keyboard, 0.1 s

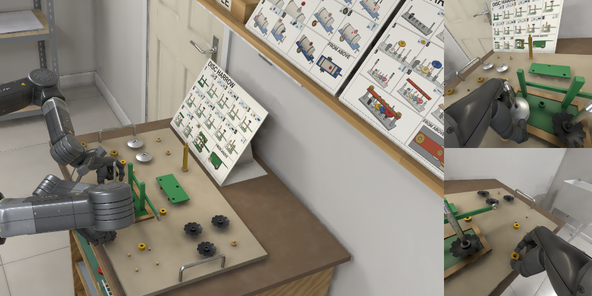R -225 1122 1151, 23 91 35, 85 -1 -53, 6, tips 15 31 124, 16 61 125, 7 45 64, -10 41 57, -21 40 52. L -231 1102 1349, 39 90 -16, -38 0 -93, 35, tips 15 -12 110, 15 -80 112, 6 -44 69, -10 -42 61, -22 -40 55. Base. Camera 1157, 5 56 82, 100 -9 0

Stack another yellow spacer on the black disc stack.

R> x6 middle 0 0 -1 ring -1 0 0 little 0 1 -1 L> ring 0 0 1 little 0 0 1
